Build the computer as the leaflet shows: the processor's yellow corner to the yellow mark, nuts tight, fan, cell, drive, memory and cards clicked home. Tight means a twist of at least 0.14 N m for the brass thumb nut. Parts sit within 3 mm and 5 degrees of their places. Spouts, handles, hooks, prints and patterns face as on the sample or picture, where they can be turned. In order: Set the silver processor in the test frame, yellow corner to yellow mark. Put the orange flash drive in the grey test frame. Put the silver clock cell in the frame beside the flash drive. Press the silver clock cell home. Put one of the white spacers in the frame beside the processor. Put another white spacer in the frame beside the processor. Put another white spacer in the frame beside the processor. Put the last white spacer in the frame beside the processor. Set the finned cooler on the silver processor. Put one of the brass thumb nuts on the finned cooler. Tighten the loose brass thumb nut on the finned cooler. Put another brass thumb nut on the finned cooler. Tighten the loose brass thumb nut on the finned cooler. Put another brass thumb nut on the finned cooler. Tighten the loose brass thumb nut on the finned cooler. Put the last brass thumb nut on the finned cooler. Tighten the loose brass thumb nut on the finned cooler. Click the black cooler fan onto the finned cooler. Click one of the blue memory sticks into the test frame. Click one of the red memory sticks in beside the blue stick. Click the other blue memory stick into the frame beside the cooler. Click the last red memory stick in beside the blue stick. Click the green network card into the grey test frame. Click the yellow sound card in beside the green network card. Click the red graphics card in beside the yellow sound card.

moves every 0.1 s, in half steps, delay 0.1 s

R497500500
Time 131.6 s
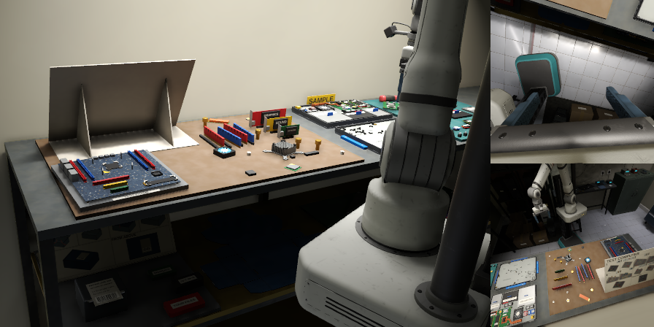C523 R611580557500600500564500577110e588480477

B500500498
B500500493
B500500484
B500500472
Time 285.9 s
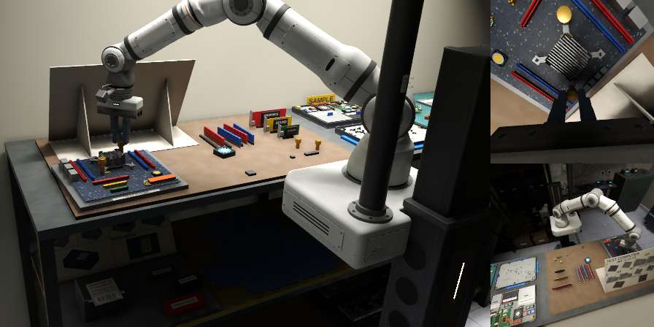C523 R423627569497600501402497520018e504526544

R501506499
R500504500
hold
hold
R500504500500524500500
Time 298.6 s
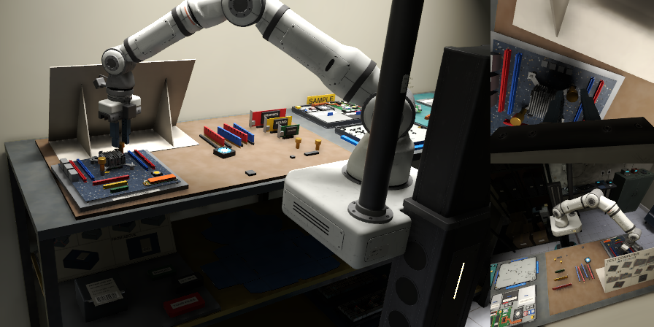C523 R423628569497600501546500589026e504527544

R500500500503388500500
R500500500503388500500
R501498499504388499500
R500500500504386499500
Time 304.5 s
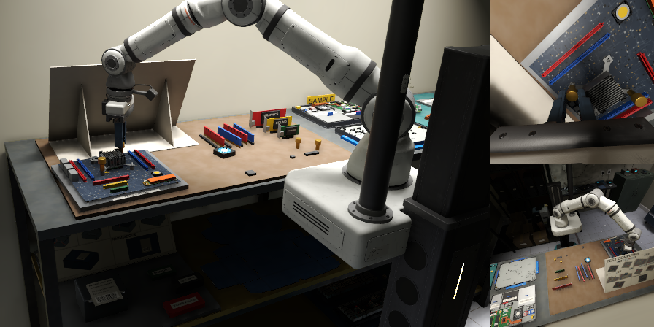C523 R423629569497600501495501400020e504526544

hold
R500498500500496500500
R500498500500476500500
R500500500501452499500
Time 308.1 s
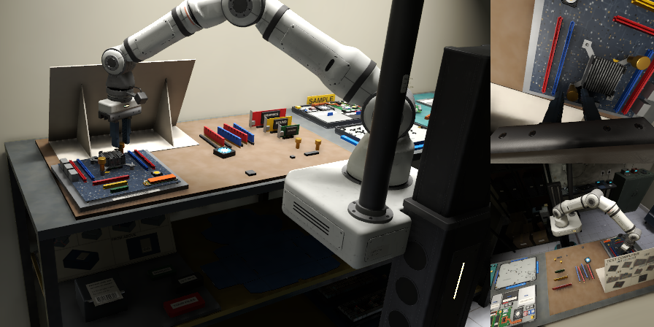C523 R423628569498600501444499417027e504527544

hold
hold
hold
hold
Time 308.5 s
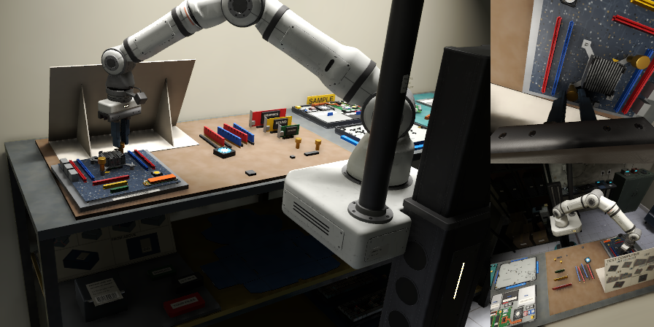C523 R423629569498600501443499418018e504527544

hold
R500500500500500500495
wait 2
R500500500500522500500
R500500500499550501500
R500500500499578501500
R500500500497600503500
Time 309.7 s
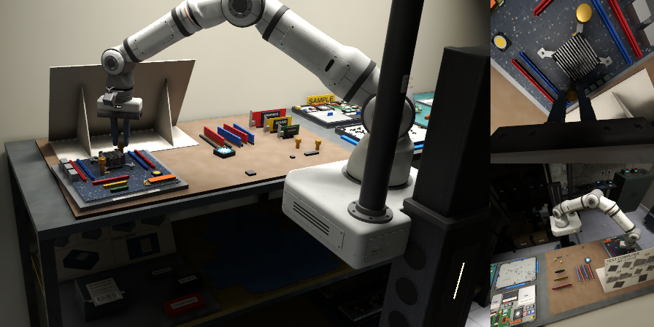C523 R423629569498600501400498509018e504527544

R499498499497612503500
R499498499497612503500
R499498499497614503500
R497498500497612503500
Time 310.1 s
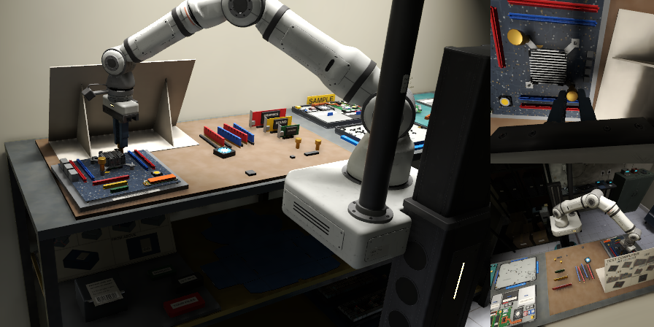C523 R423629569498600501440498580018e504527544

R497498500497612503500
R497498500497612503500
R497498500497612503500
R497498500497612503500
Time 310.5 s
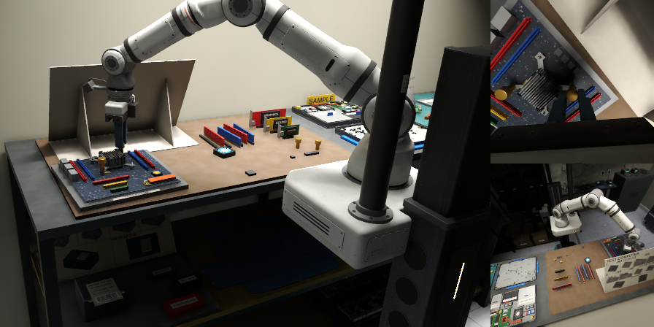C523 R423629569498600501519499598018e504527544

R499498501497612503500
R499498501497612503500
R499498501497614503500
R499498501497614503500
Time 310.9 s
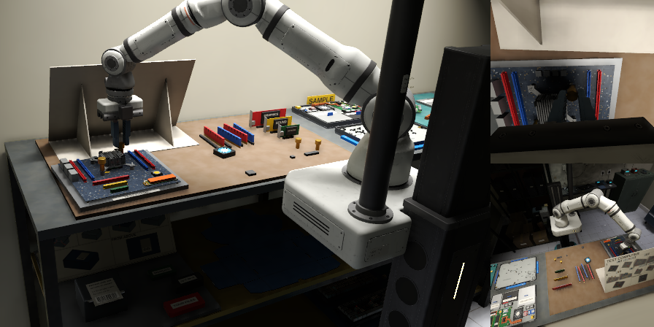C523 R423629569498600501586501551018e504527544

R499498501497612503500
R499498501497612503500
R499498501497612503500
R500498503497612503500
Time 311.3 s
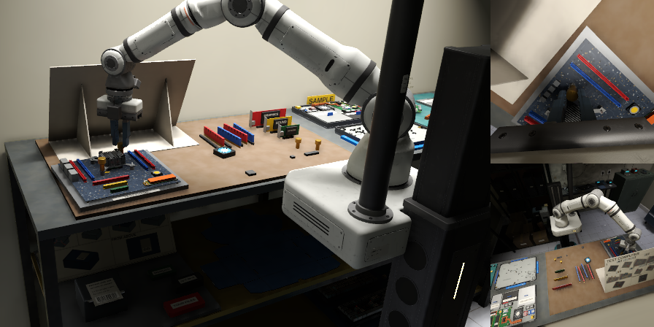C523 R423629569498600501595502470018e504527544

R500498503497612503500
R500498503497612503500
R500498503499612501500
R501498501499608501500
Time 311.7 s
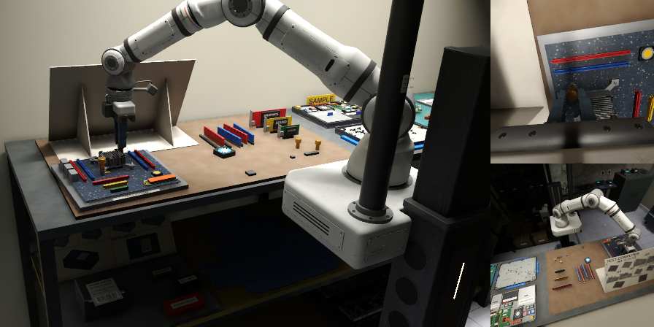C523 R423629569497600501542502409018e504527544

R501498501499578501500
R501498501499544501510
R500498500500520500509
hold
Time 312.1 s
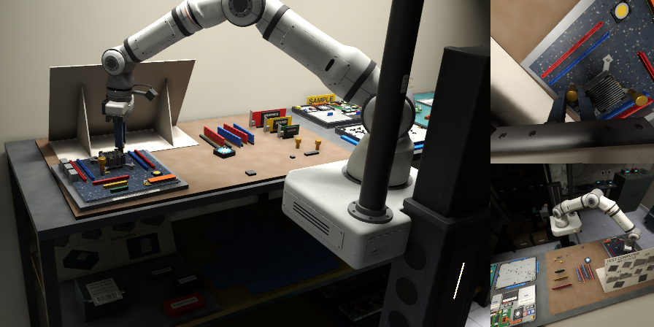C523 R423629569497600501494501400019e504527544

hold
R501500499500494500500
R501500501500476500500
R500500500500452500500
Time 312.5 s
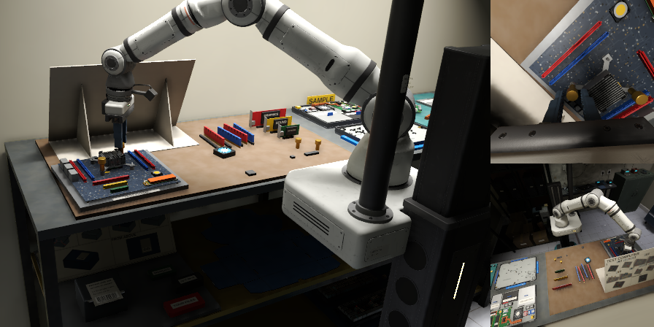C523 R423628569497600501496501400027e504527544

R500500500501424499500
R501500499503404497500
R501500499503396497500
R500500500503394500500
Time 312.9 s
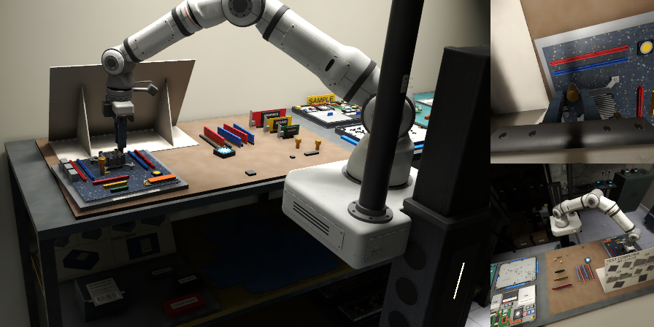C523 R423629569498600501553502415027e504527544

R500500500503392500500
R500498500501392499500
R500498500503392497500
R500500500504394499500
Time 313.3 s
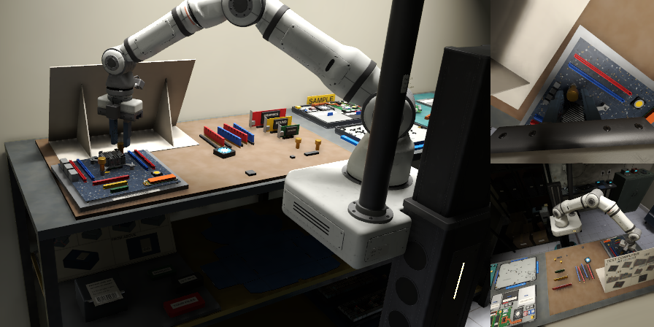C523 R423628569497600501598503479027e504527544

R500500500503394500500
R500500500501392499500
R500500500503392497500
R501500499504392499500
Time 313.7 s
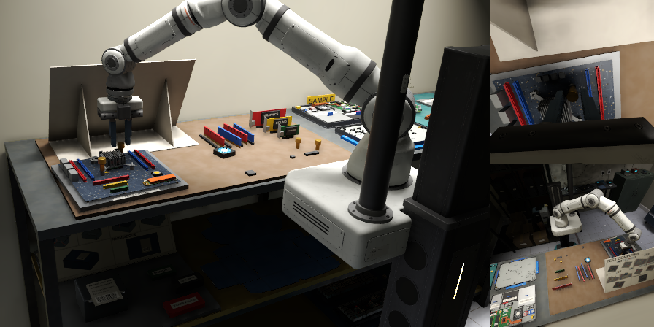C523 R423629569497600501583502555027e504527544

R501498499503392500500
R500498500503394500500
R500500500504394499500
R500500500504392499500
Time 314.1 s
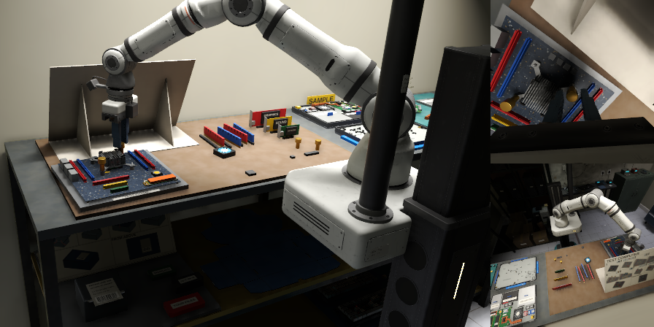C523 R423629569497600501519500598027e504526544

R500498500503392497500
R501500501503394497500
R500500500503394500500
R500500500503392500500
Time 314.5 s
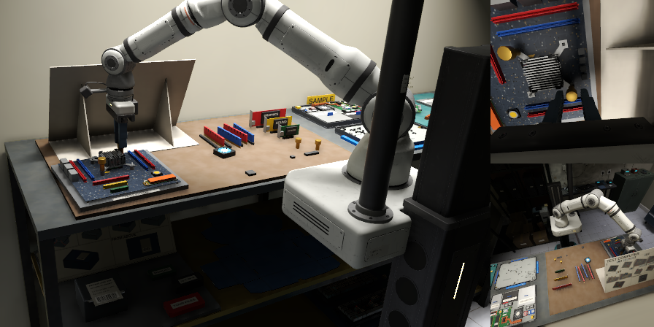C523 R423629569498600501443498582027e504527544

R500498500504392499500
R500500500504398499500
R501500499501426499500
R501500499501456499500
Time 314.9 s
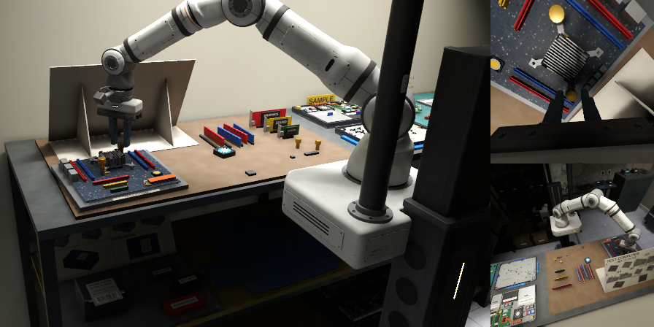C523 R423629569497600501402497520027e504527544

R500500500500480500500
hold
hold
R500498500500502500473
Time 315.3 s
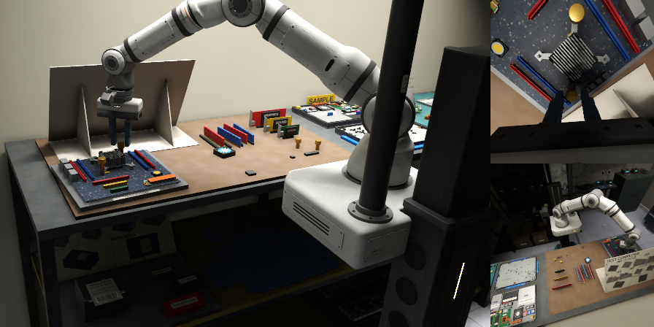C523 R423629569497600501400497506027e504527544

hold
hold
hold
hold
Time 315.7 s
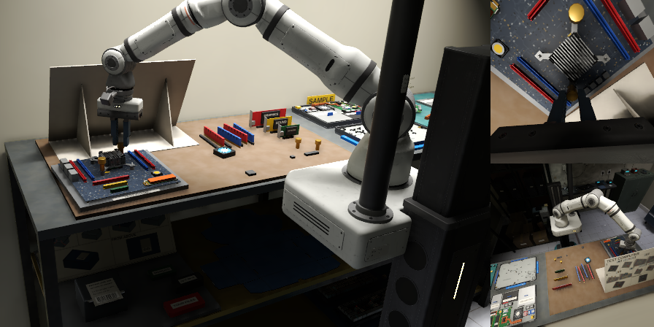C523 R423629569498600501400498507018e504527544

hold
R500500500500522500500
R500500500499550501500
R500500500499578501500
R500500500497598503500
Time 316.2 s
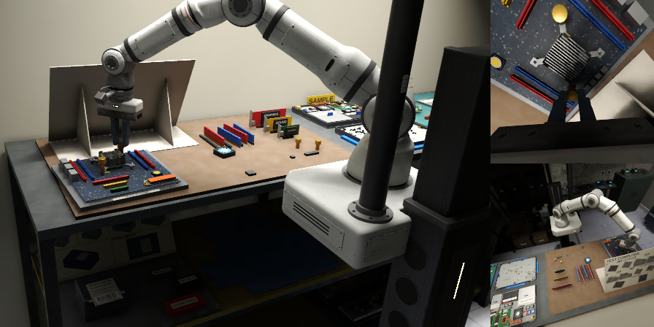C523 R423629569498600501405497532017e504527544

R500500500497608503500
R500500500497610503500
R499500499496610501500
R497500500496608501500
